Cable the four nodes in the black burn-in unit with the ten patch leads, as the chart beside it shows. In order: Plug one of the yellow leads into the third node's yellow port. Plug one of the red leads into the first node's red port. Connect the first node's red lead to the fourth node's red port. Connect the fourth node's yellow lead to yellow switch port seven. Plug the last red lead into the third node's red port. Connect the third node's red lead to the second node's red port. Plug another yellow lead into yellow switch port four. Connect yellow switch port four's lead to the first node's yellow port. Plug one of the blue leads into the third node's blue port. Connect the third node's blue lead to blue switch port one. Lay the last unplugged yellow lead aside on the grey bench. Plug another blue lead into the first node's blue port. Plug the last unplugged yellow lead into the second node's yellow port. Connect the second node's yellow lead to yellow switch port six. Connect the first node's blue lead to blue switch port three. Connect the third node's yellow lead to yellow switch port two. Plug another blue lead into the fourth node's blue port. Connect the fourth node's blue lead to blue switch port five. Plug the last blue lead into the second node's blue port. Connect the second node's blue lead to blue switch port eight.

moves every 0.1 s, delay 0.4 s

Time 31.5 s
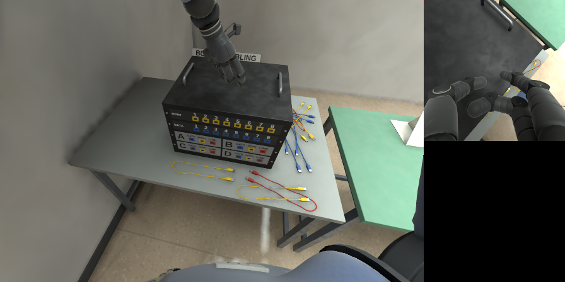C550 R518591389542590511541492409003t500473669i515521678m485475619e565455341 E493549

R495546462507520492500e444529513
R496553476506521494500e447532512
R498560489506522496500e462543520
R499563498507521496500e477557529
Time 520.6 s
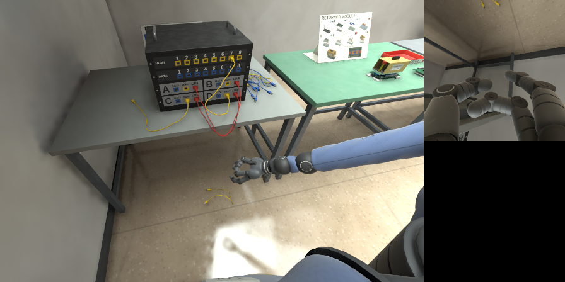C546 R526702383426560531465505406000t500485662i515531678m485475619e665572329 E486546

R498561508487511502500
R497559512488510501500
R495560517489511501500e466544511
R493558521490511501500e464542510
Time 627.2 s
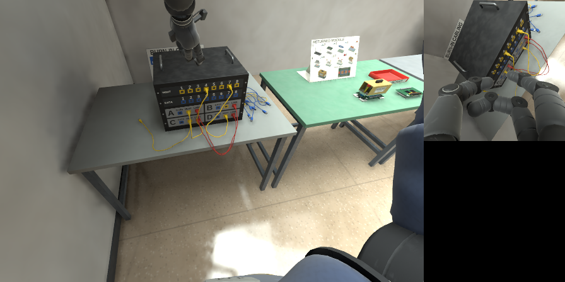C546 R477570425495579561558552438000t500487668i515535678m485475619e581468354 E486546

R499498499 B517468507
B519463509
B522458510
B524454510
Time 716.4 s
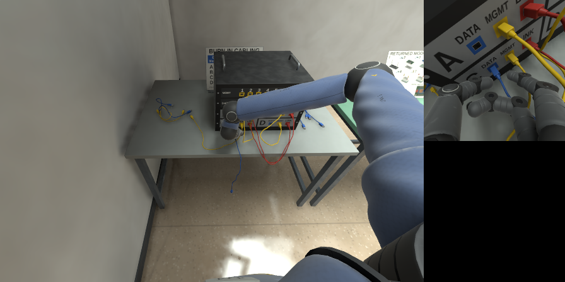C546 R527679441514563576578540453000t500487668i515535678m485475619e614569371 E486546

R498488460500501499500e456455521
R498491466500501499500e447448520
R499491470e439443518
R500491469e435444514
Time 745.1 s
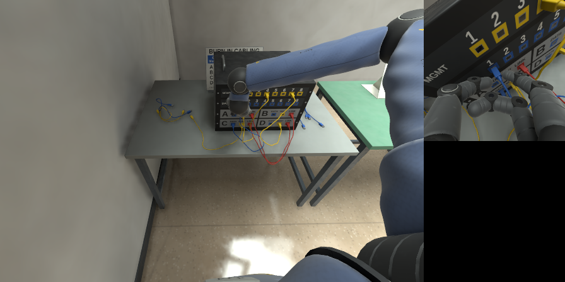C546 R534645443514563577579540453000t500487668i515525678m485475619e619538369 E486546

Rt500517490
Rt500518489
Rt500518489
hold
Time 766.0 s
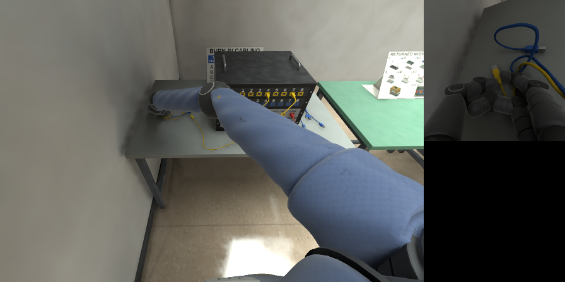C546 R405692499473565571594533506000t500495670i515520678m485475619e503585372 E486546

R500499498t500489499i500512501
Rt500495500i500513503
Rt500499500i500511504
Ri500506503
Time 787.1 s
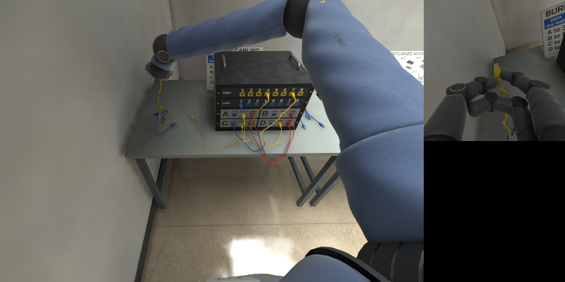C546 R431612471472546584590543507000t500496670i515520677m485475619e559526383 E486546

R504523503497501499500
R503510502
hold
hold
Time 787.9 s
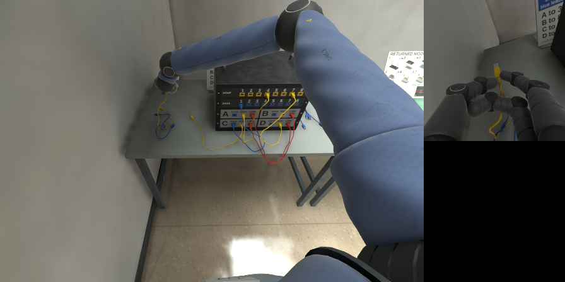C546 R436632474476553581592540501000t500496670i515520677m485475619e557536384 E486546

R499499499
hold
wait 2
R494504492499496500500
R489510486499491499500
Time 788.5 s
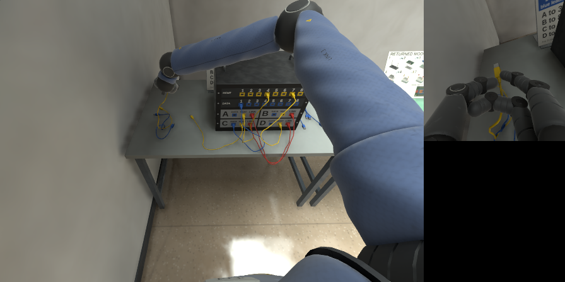C546 R436632474476553581592540501000t500496670i515520677m485475619e556536385 E486546

R485514480499488499500
R483516477499486499500
R482518476499485499500
R481519476499485499500
R482519476498484499500
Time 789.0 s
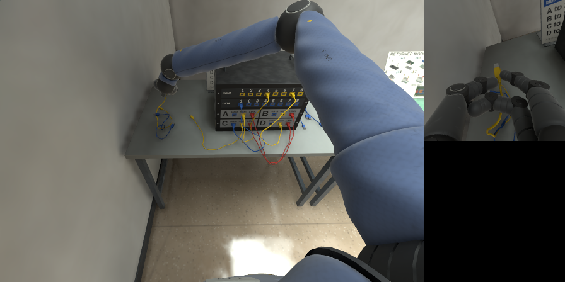C546 R434634472472554579592539506000t500496670i515520677m485475619e557537385 E486546

R482520476498484499500
R484521478498484499500
R484524479498484499500
R486526482499484498500
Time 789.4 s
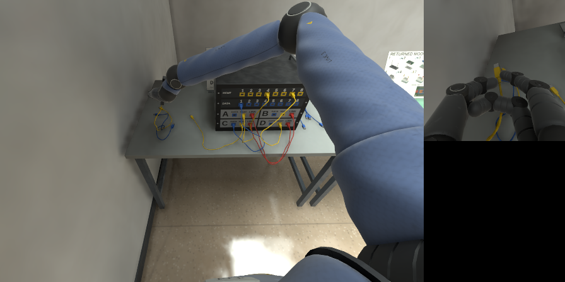C546 R426642462458556571590538524000t500496670i515520677m485475619e559538385 E486546

R487528484499484498500e499524502
R489530486499485497500e502532502
R490531488499485497500e499529501
R490531489499486497500
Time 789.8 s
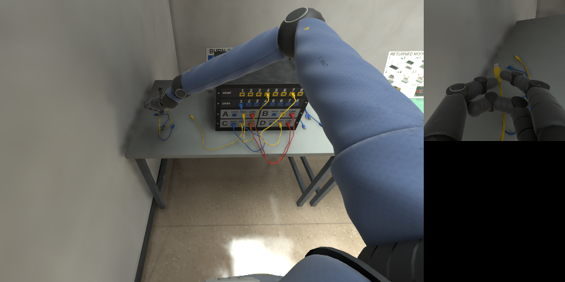C546 R418652453444559558583537542000t500496670i515520677m485475619e559541385 E486546

R490531491499488498500
R490526494499492498500
R492521496500494499500
R493518497500496499500
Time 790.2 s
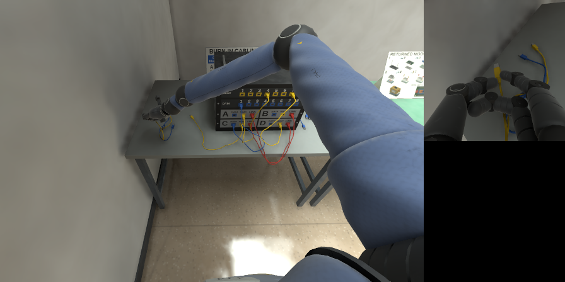C546 R413666446435562544573534559000t500496670i515520677m485475619e558551386 E486546

R494517499500498499500
R493516499500498500500
R494516499500499500500
R494515500
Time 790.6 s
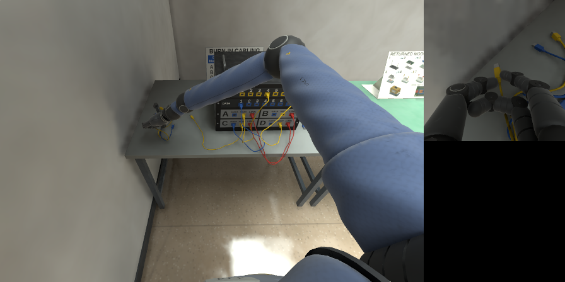C546 R409678443432564534565533568000t500496670i515520677m485475619e553557386 E486546

R494513500
R496508499
hold
hold
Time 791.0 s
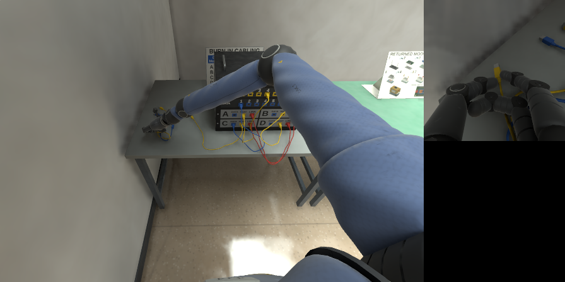C546 R407685443431565532563533570000t500496670i515520677m485475619e550563385 E486546

hold
hold
R499500499
R499501499
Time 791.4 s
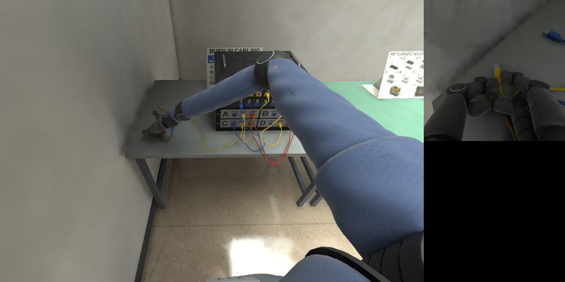C546 R405689444431565532563533570000t500496670i515520677m485475619e547566385 E486546

R499501499
hold
R500499499
hold
hold
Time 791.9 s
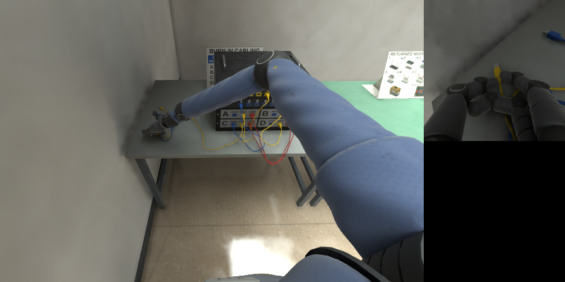C546 R405690444431565532563533570000t500496670i515520677m485475619e547567385 E486546

hold
R499500499
R499501499
hold
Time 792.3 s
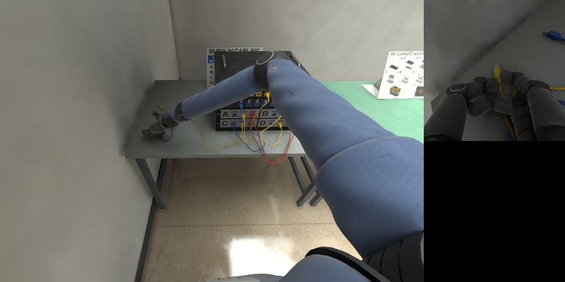C546 R405690444431565532563533570000t500496670i515520677m485475619e547567385 E486546

hold
hold
hold
hold
R500499498
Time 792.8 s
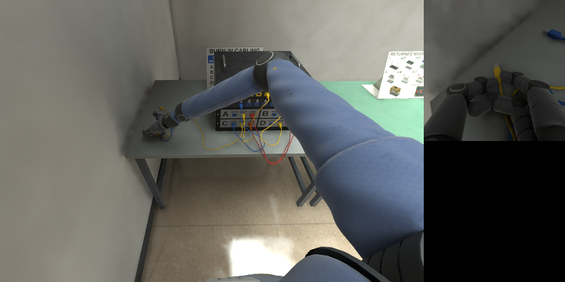C546 R405690444431565532563533570000t500496670i515520677m485475619e547567385 E486546

hold
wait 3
R500500499
hold
hold
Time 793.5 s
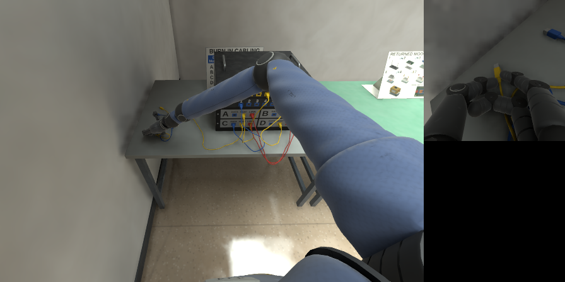C546 R405690444431565532563533570000t500496670i515520677m485475619e547567385 E486546

R499498499
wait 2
R499500499
R499501499
R500501499
hold
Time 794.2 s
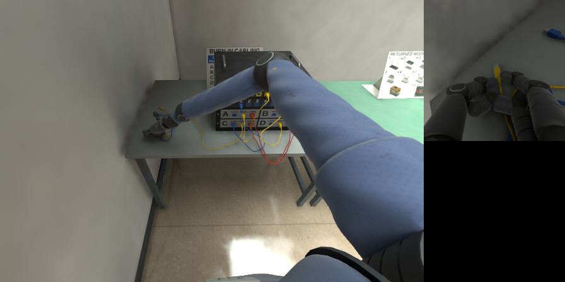C546 R405691444431565532563533570000t500496670i515520677m485475619e547567385 E486546

hold
hold
Rt500484503i500501501
Rt500489500i500502502
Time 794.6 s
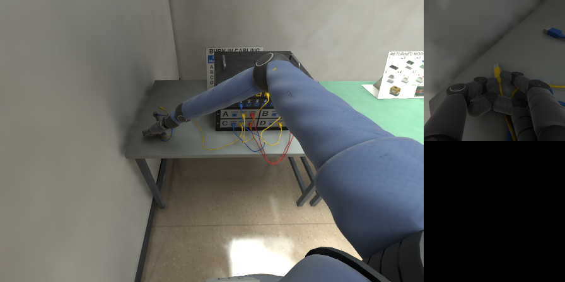C546 R405691444431565532564533570000t500496670i515520677m485475619e547568385 E486546

Rt500489500
Rt500489499i500502501
Rt500489499i500500499
Rt500488500i500499499
Rt500493499
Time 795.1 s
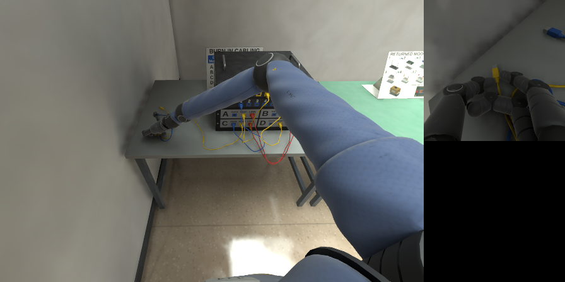C546 R405691444431565532564533570000t500488671i515520678m485475619e547568385 E486546

Rt500497500
hold
hold
R499489499
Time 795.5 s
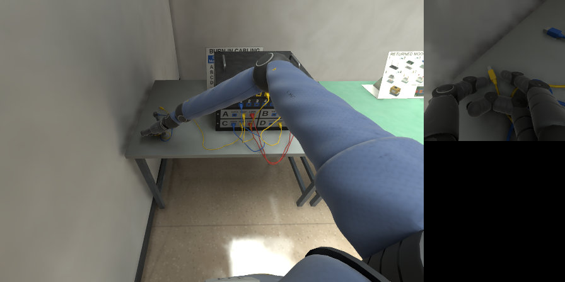C546 R405691444431565532563533570000t500475670i515521678m485475619e547568385 E486546

R499477499
R500466503
R502462507500499499500
R504463514500498499500
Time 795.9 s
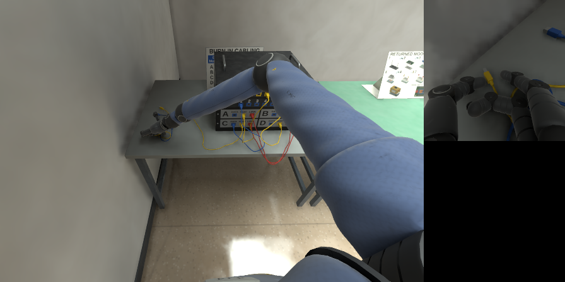C546 R405691444431565532563533570004t500472670i515521678m485475619e547568385 E486546

R505464521501498499500e502479501
R507466526501497499500e501481500
R507467526e500484500
R508469526501498499500e502486499
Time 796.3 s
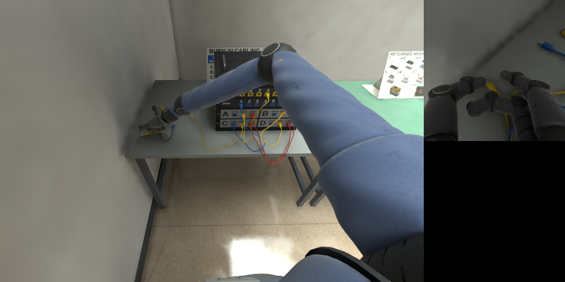C546 R406680445431565532563533570004t500472670i515521678m485475619e550560386 E486546

R507469525501497499500e500487499
R506473521e497491500
R504478516500499500500
R502489508
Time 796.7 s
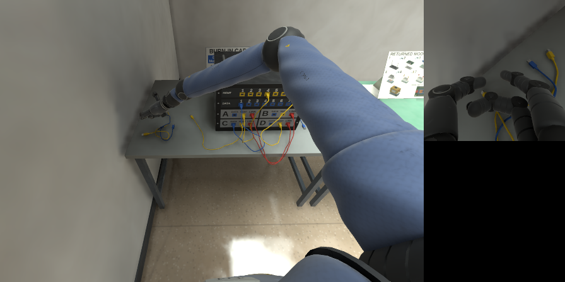C546 R409665456431565530561531573004t500472670i515521678m485475619e551550386 E486546

R500494503
hold
hold
R499499502501500497500
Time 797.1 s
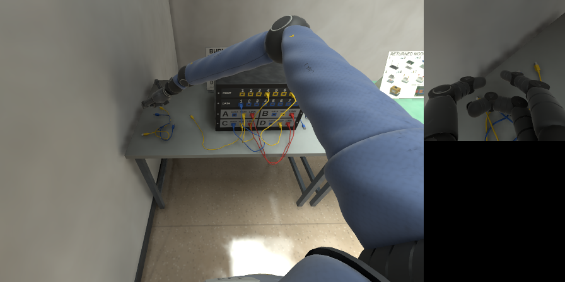C546 R412655465430566529559530575004t500472670i515521678m485475619e552544385 E486546

R498499508502500495500
R496500521502499495500
R495503534501499496500
R494506545501498498500
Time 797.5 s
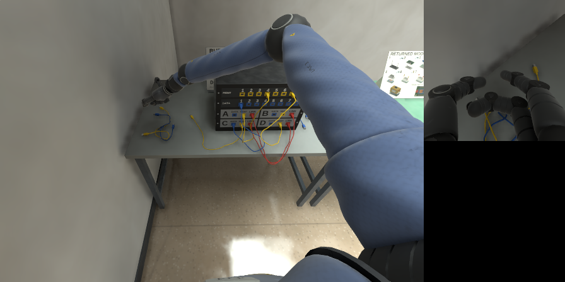C546 R412654466430566529559530575004t500472670i515521678m485475619e552544385 E486546

R494511546501498500500
R497528530500499501500
R499543512499501501500
R500548501499502500500
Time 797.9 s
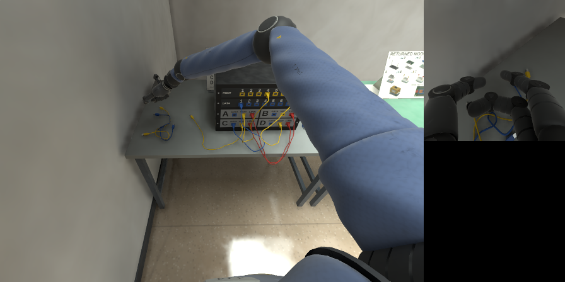C546 R410655478434570529560525576004t500472670i515521678m485475619e543545385 E486546

R500543498499502500500
R500532498
R500521499500501501500
R499510498
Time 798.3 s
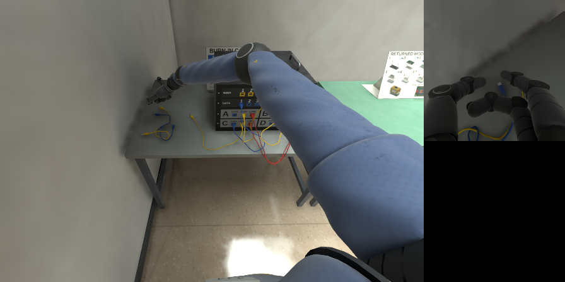C546 R409669489433570526558527577004t500472670i515521678m485475619e531560383 E486546

R500503498
hold
hold
R501504498
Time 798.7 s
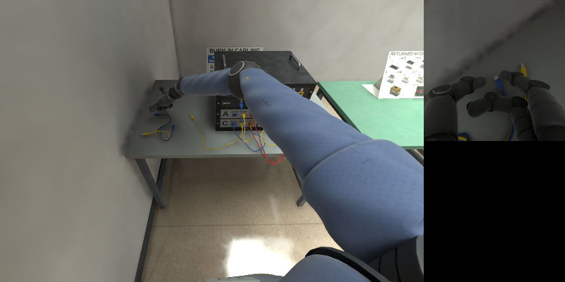C546 R409682489433569526559528576004t500472670i515521678m485475619e526573381 E486546

R503511497499500500500
R503515497
R502514498
R501513498
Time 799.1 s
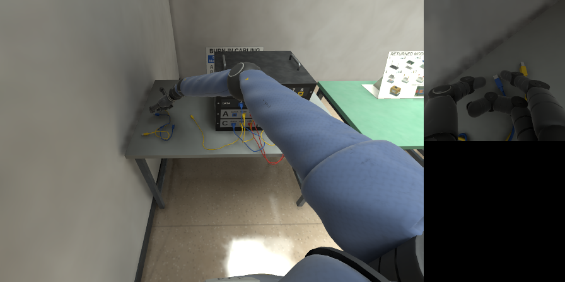C546 R409682489433569527559528576004t500472670i515521678m485475619e526574381 E486546

R500509498
R499504498
R500500498
hold
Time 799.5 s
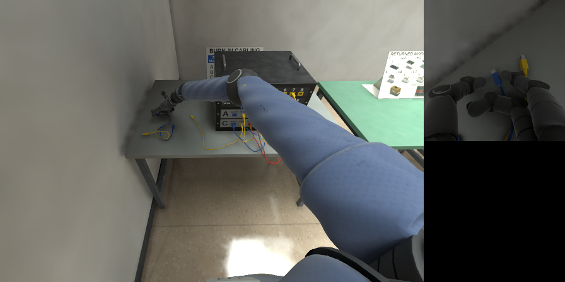C546 R411689489433570526559529575004t500472670i515521678m485475619e525579380 E486546

hold
R500500498
R499501498
R499501499
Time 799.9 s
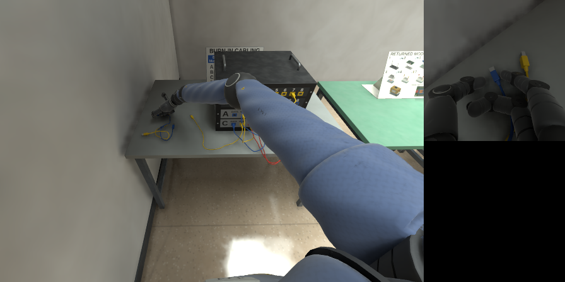C546 R411691488433570526559529575004t500472670i515521678m485475619e524581380 E486546

R500500498500499499500
R500499498i500501501
R499499498500500500500i500503501
Ri500504502
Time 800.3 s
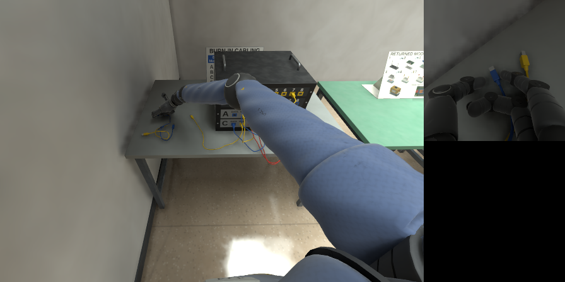C546 R410692488433569526559529575003t500472670i515520678m485475619e524581380 E486546

R499500498i500505502
Ri500506502
R500501498i500507502
Ri500508503
